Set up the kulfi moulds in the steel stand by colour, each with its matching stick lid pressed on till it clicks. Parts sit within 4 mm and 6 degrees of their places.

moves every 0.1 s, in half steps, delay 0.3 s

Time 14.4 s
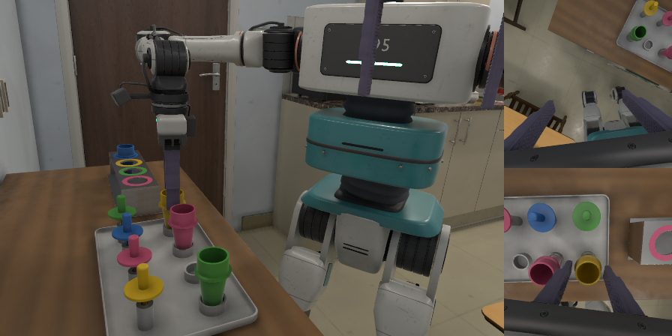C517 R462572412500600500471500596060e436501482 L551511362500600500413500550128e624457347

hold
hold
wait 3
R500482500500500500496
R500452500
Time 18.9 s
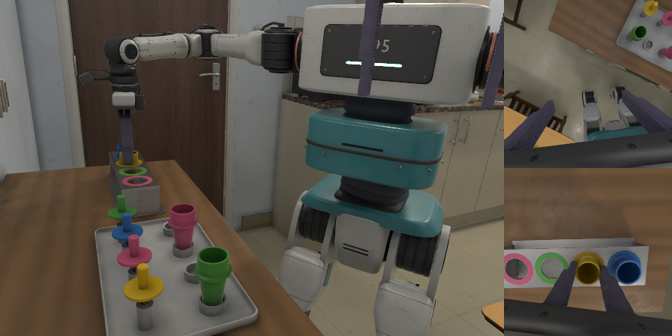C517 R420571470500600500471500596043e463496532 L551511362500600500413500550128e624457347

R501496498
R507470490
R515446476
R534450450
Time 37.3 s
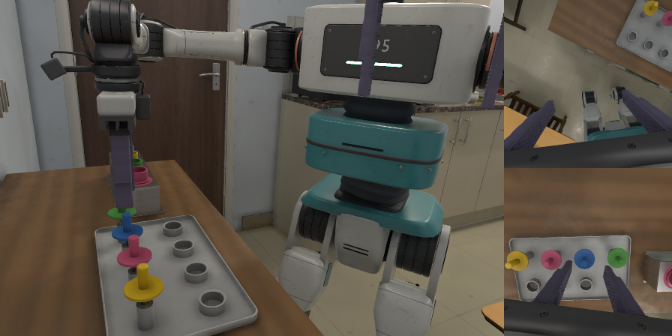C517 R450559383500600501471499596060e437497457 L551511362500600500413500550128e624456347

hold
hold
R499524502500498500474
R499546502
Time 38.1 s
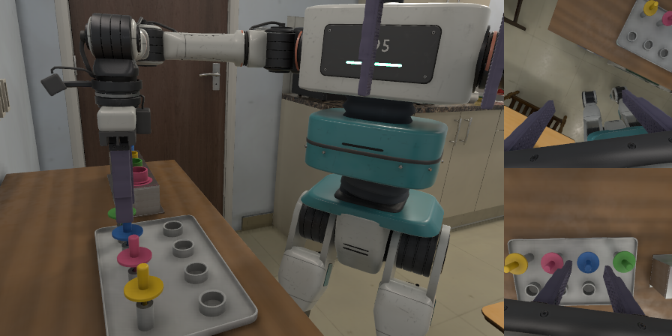C517 R449567383500600500471500596059e437500457 L551511362500600500413500550128e624457347

R500512500
hold
hold
R500500500500500500475
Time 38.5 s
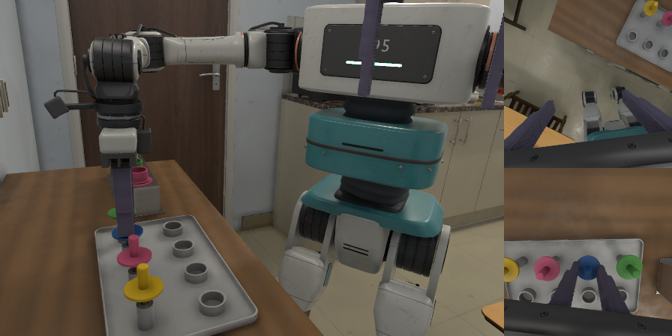C517 R449573383500600500471500596034e437503457 L551511362500600500413500550128e624457347

hold
hold
hold
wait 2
R500494500
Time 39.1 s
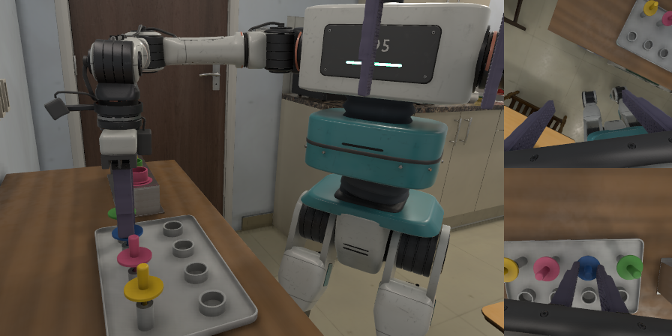C517 R449573383500600500471500596014e437503457 L551511362500600500413500550128e624456347

R500466500500500500495e499482502
R500434500e498468499
R498412506
R495406516
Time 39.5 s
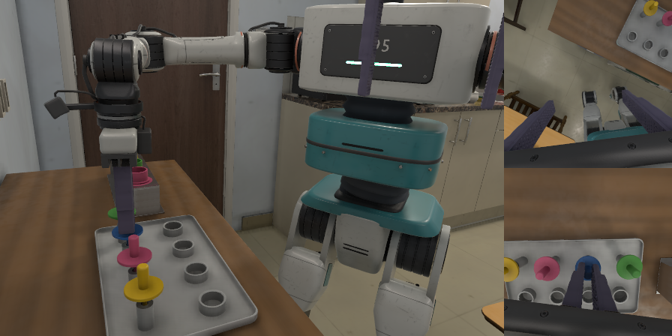C517 R449570383500600500471500596014e437501457 L551511362500600500413500550128e624456347

R485416541
R476434567
R470460585
R466480594
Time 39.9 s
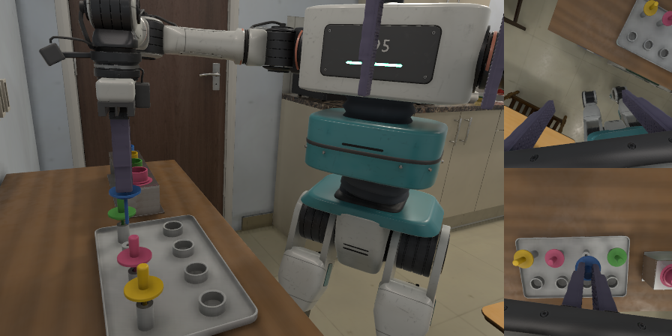C517 R448550387499600499471500596014e436494461 L551511362500600500413500550128e624457347

R465494598
R466498597
R465502598
R463504597
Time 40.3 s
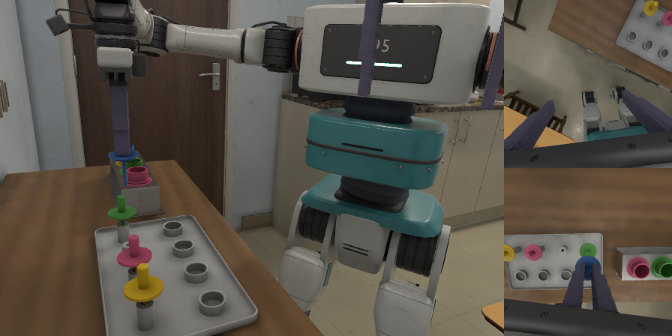C517 R441544408500600499471501596014e436494481 L551511362500600500413500550128e624457347

R463502597
R465500598
R466502597
R466502597
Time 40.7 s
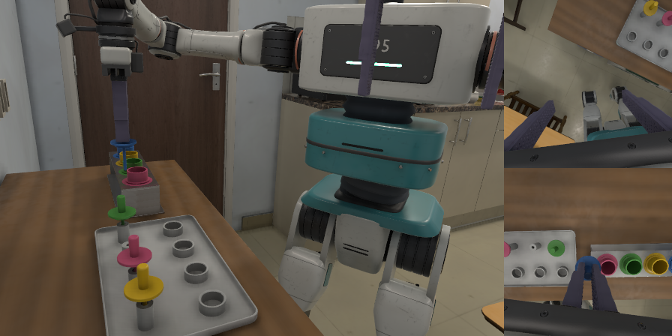C517 R433545429500600499471501596014e441496502 L551511362500600500413500550128e624457347

R463500597e543514564 Le500500500
R463500597e543518559
R465502598e544512552
R465502598e543504546
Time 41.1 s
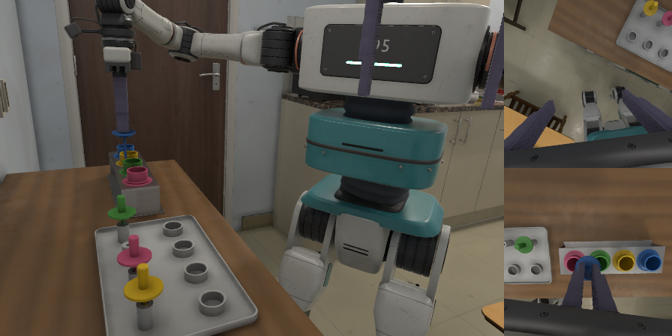C517 R425545451500600499471501596014e451498519 L551511362500600500413500550128e624457347

R465502596e546486546 Le500498500
R467502592e546468541 Le502498501
R471500580e536468529
R478500561e523480517
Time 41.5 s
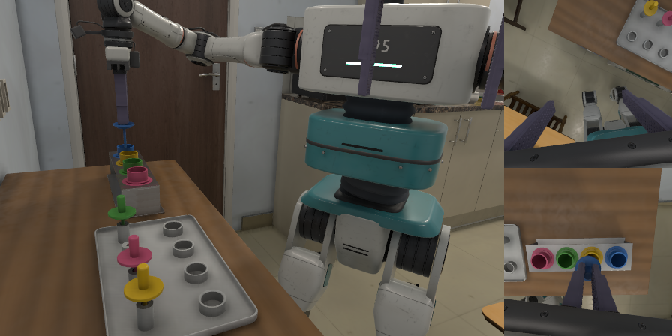C517 R417546473500600499471501596014e461499530 L551511362500600500413500550128e624457347

R486500532e511494508
R496500509
hold
hold
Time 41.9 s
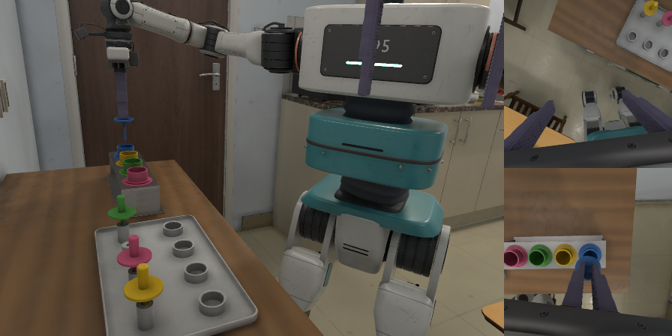C517 R412546486500600499471501596014e467494535 L551511362500600500413500550128e624456347

R500526500
R500554500
R500564500
R501560498
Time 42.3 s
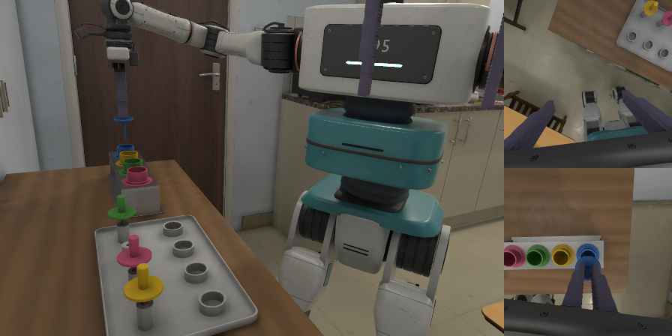C517 R412548486500600500471500596014e467495535 L551511362500600500413500550128e624456347

R501548498
R500536500
R500528500
R500522500
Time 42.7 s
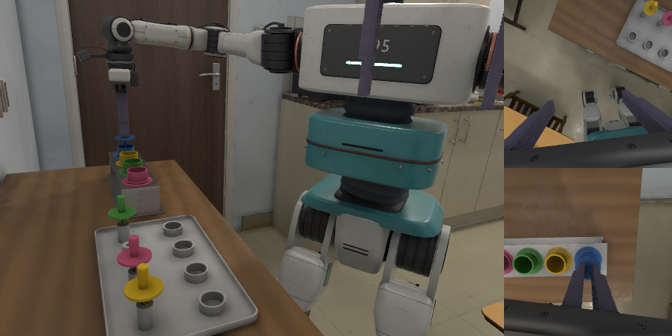C517 R412561486500600500471500596014e468494536 L551511362500600500413500550128e624456347

R500520500e498506499
R502526501e497506498
R502526501e498504499
R502524501e498502499
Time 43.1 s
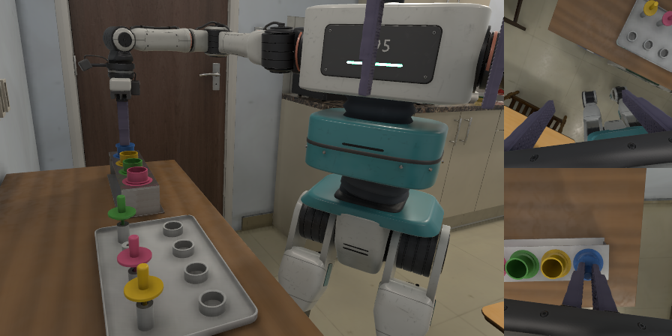C517 R412564486499600500471500596014e469495536 L552511362500600500413500550128e624457347

R502512501e500504500
R502500501
R502498501
hold
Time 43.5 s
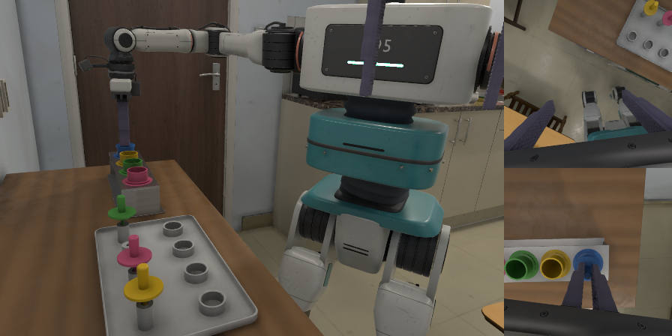C517 R412564486499600500471500596014e469495536 L552511362500600500413500550128e624456347

hold
hold
R500498500501500498521
hold
hold
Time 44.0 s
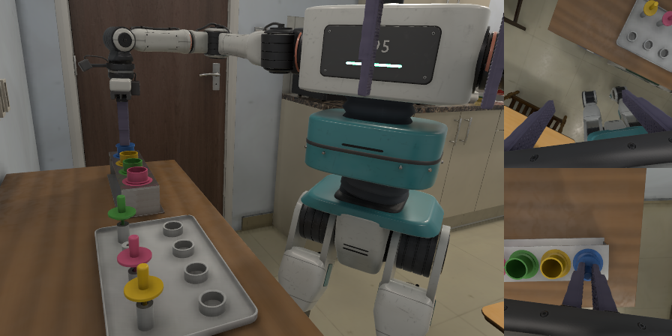C517 R412564486499600500471500596014e469495536 L551511362500600500413500550128e624456347

hold
R501494498
R502466494
R506440485
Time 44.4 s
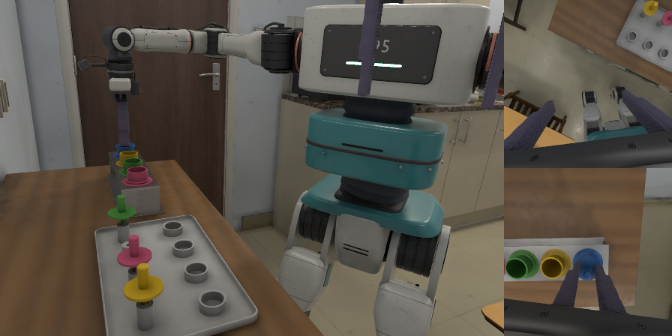C517 R412564486500600500471500596035e468495536 L551511362500600500413500550128e624456347

R519444454
R531464424
R537484406
R538498401
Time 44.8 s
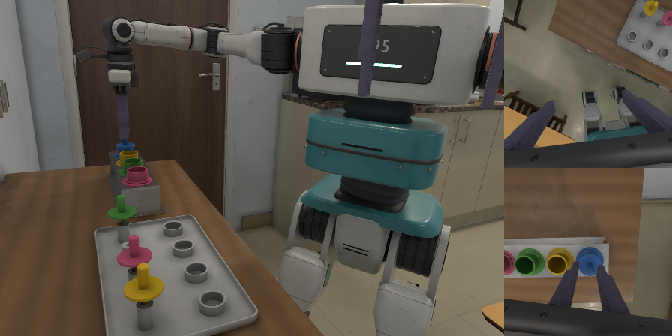C517 R413555483500600500471500596035e467494535 L551511362500600500413500550128e624456347

R539506400
R539508400
R539506400
R539506402
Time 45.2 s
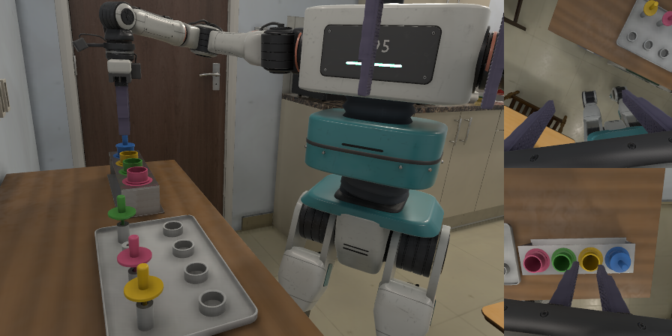C517 R422552462500600501471499596035e457495526 L551511362500600500413500550128e624456347

R539506402
R538506401
R538506401
R540506401e465508410
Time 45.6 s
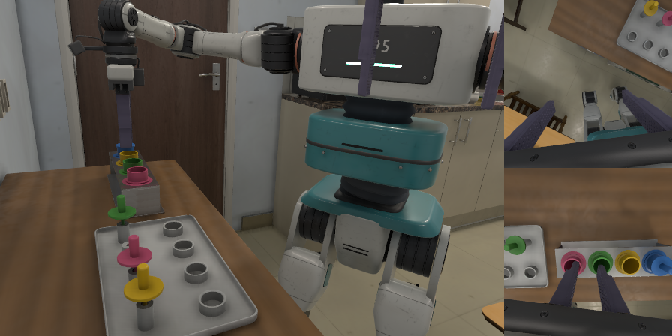C517 R430554440500600501471499596035e445497510 L551511362500600500413500550128e624456347

R540506401e471502407 Le500504497
R538506401
R538506401
R539506402
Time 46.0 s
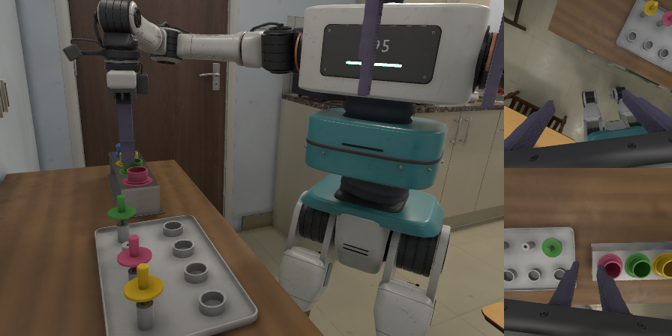C517 R439555418500600501471499596035e437499489 L551511362500600500413500550128e624456347

R539506402
R539506400
R539506400
R538506401
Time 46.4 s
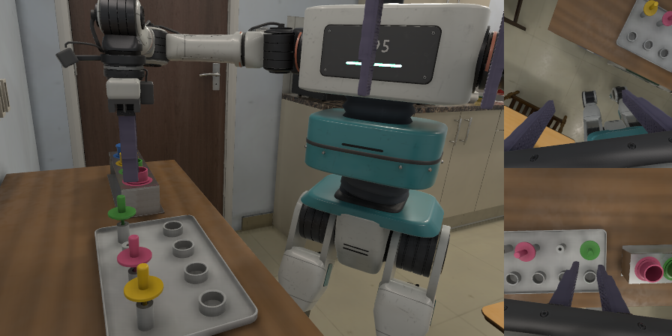C517 R448556397500600501471499596035e436501466 L551511362500600500413500550128e624457347

R539506402e529494410
R539506402
R538504401
R535506404
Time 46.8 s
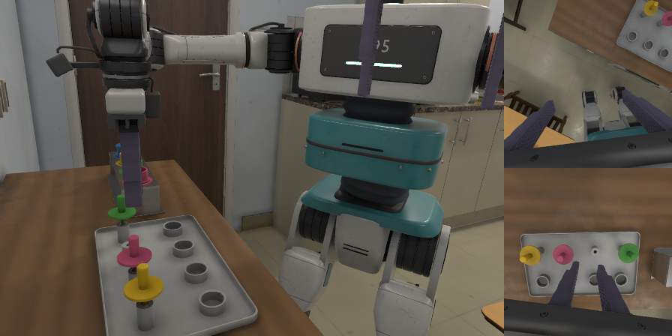C517 R457558375500600501471499596035e441501444 L551511362500600500413500550128e624457347

R530504418
R523502438
R512500467
R503500490
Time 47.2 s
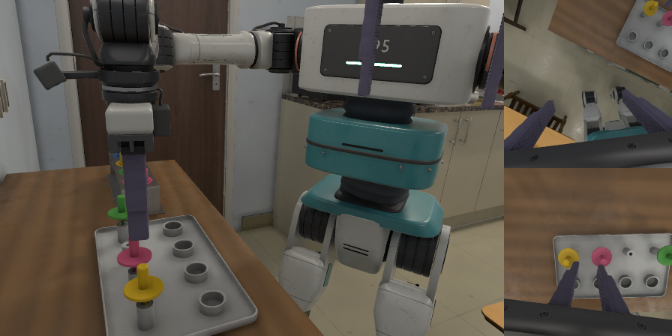C517 R465559353500600501471499596035e452500424 L551511362500600500413500550128e624457347

hold
hold
R499524502
R499546502
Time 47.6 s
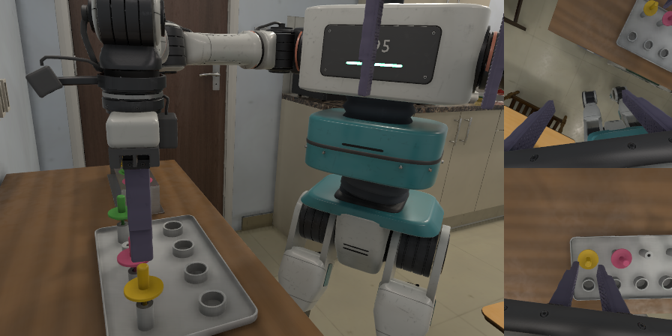C517 R468559347500600501471499596035e456500421 L551511362500600500413500550128e624457347

R497552500
R498546499
R500536500
R500524500
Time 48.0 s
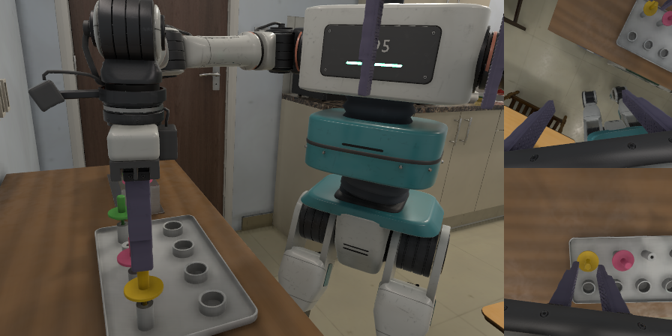C517 R467566347500600500471500596035e455504421 L551511362500600500413500550128e624457347

R500514500
hold
hold
R500498500
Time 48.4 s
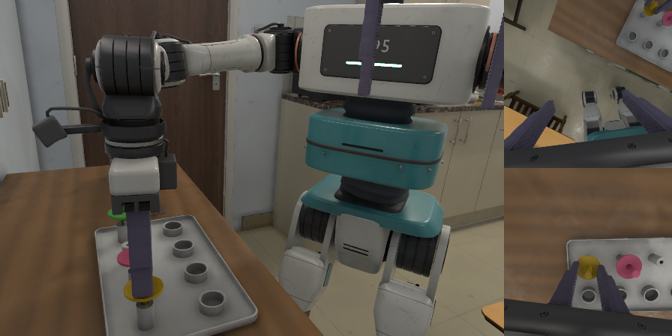C517 R467573347500600500471500596035e456507421 L551511362500600500413500550128e624457347

hold
hold
R500500500500502500475
hold
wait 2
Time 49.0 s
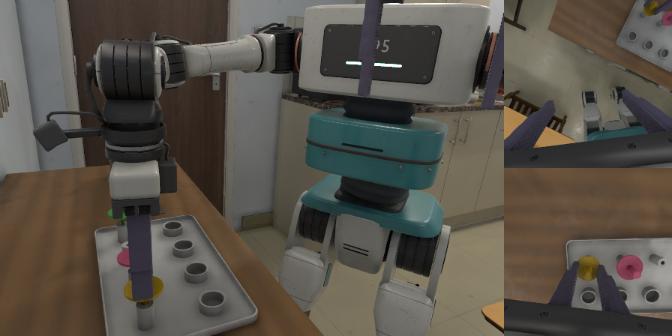C517 R467573347500600500471500596035e456507421 L551511362500600500413500550128e624457347

hold
hold
R500500500500498500494
hold
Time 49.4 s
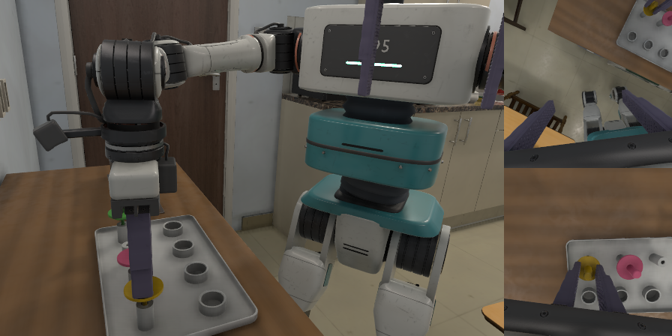C517 R467573347500600500472500596014e456507421 L551511362500600500413500550128e624457347

R500480500e496484505
R500444500e496466502
R498414506
R495400514
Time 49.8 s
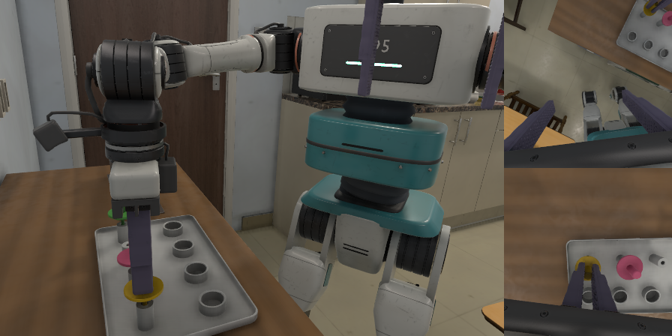C517 R467573347500600500471500596013e455506422 L551511362500600500413500550128e624457347

R487408535
R476428564
R465454588
R462476599e447494593
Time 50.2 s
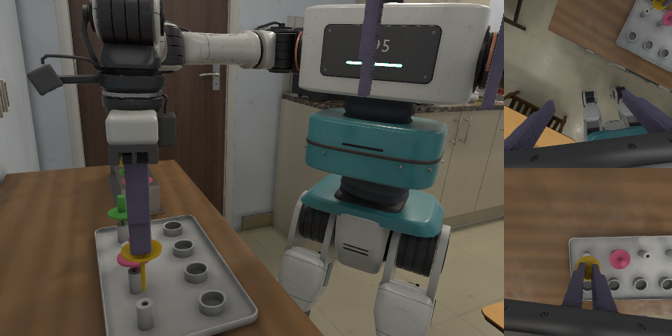C517 R466554349500600500471500596013e453497424 L551511362500600500413500550128e624457347

R462492603
R460500605
R460504605
R459504606
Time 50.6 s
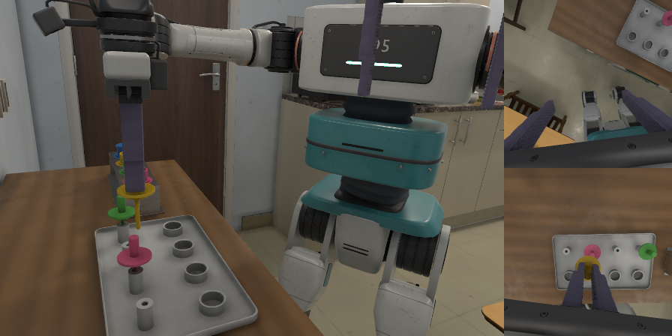C517 R459545369499600499471501596013e441495443 L551511362500600500413500550128e624457347

R461504608
R460502605
R460502602
R462502603
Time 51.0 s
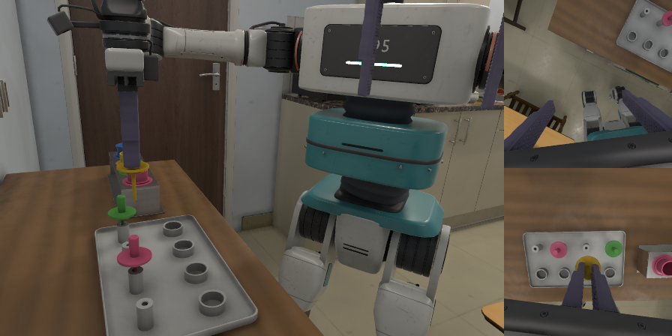C517 R450545392500600499471501596013e436497467 L551511362500600500413500550128e624457347

R460502605
R460502605
R462502603
R462502603
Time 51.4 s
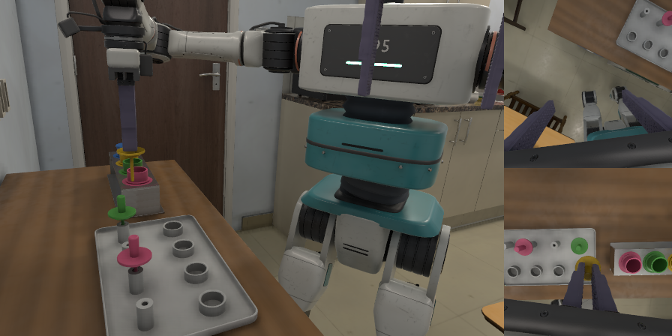C517 R441545415500600500471500596013e438498491 L551511362500600500413500550128e624457347

R459500604
R459500604e550496584
R462502603e550502574
R462502603e553502566
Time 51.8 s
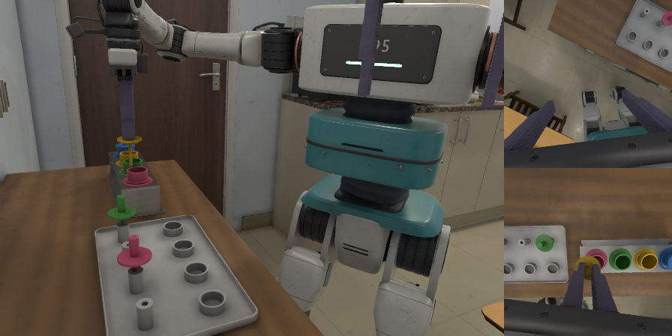C517 R432546438500600500471500596013e447496513 L551511362500600500413500550128e624457347

R463500594e547498551
R470502578e539500541
R481502550502502501500e523502522
R490500520
